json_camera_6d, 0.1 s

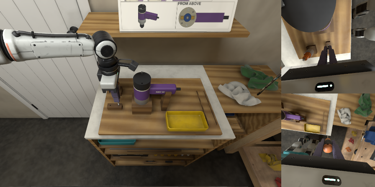R 374 -97 294, 0 61 79, 100 0 0, 33. L -105 21 569, 0 61 79, 0 79 -61, 8. Base. Head 0 52. Camera 562, 0 -62 -79
{"right": {"position": [0.374, -0.097, 0.294], "rotation": [0.003, -0.789, 0.615, 1.000, 0.002, -0.002], "gripper": 0.033}, "left": {"position": [-0.105, 0.021, 0.569], "rotation": [1.000, 0.003, 0.001, -0.002, 0.789, -0.614], "gripper": 0.008}, "base": [0.000, 0.000, 0.000], "head": [0.002, 0.908]}

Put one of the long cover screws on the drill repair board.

{"right": {"position": [0.374, -0.097, 0.294], "rotation": [0.003, -0.788, 0.615, 1.000, 0.002, -0.002], "gripper": 0.000}, "left": {"position": [-0.105, 0.025, 0.572], "rotation": [1.000, 0.003, 0.001, -0.002, 0.789, -0.615], "gripper": 0.000}, "base": [0.000, 0.000, 0.000], "head": [0.002, 0.905]}
